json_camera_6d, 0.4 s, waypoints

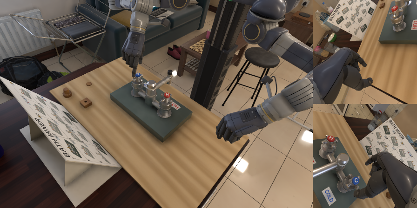R -80 -152 826, -7 69 72, -22 69 -69, 55, tips 15 -1 124, 15 94 126, 6 43 74, -10 40 66, -21 39 59. L 232 104 647, -8 68 73, 100 3 8, 21, tips 15 -22 125, 15 -72 126, 6 -43 74, -10 -40 66, -21 -39 60. Base. Camera 713, 7 -68 -73
{"right": {"position": [-0.080, -0.152, 0.826], "rotation": [0.972, 0.209, -0.108, -0.224, 0.688, -0.690], "gripper": 0.055, "thumb": [0.015, -0.001, 0.124], "index": [0.015, 0.094, 0.126], "middle": [0.006, 0.043, 0.074], "ring": [-0.010, 0.040, 0.066], "little": [-0.021, 0.039, 0.059]}, "left": {"position": [0.232, 0.104, 0.647], "rotation": [-0.033, -0.729, 0.684, 0.996, 0.029, 0.079], "gripper": 0.021, "thumb": [0.015, -0.022, 0.125], "index": [0.015, -0.072, 0.126], "middle": [0.006, -0.043, 0.074], "ring": [-0.010, -0.040, 0.066], "little": [-0.021, -0.039, 0.060]}, "base": [0.000, 0.000, 0.000]}

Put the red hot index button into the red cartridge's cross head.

{"right": {"position": [-0.190, -0.220, 0.893], "rotation": [0.993, 0.116, -0.012, -0.092, 0.718, -0.690], "gripper": 0.054, "thumb": [0.015, 0.000, 0.124], "index": [0.015, 0.093, 0.126], "middle": [0.006, 0.043, 0.074], "ring": [-0.010, 0.040, 0.066], "little": [-0.021, 0.039, 0.059]}, "left": {"position": [0.232, 0.104, 0.647], "rotation": [-0.033, -0.729, 0.683, 0.996, 0.029, 0.079], "gripper": 0.021, "thumb": [0.015, -0.021, 0.125], "index": [0.015, -0.072, 0.126], "middle": [0.006, -0.043, 0.074], "ring": [-0.010, -0.040, 0.066], "little": [-0.022, -0.039, 0.060]}, "base": [0.000, 0.000, 0.000]}
